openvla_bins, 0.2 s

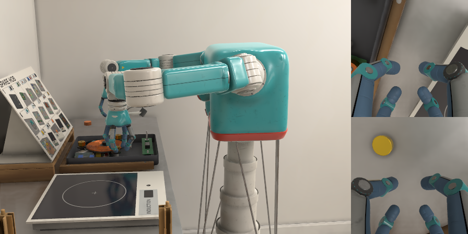R -295 -15 1781, 1 97 23, 29 22 -93, 43, tips 0 -28 123, 28 0 123, 0 28 123, -28 0 123. L -184 98 1267, 1 97 24, 95 6 -30, 36, tips 0 25 123, 25 0 123, 0 -25 123, -24 0 123. Base. Camera 1296, 0 -97 -24

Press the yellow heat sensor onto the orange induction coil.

120 120 158 127 123 126 87 128 128 128 128 128 128 128 128 128 128 128 128 128 128 128 128 128 128 74 128 128 128 128 128 128 128 128 128 128 128 128 128 128 128
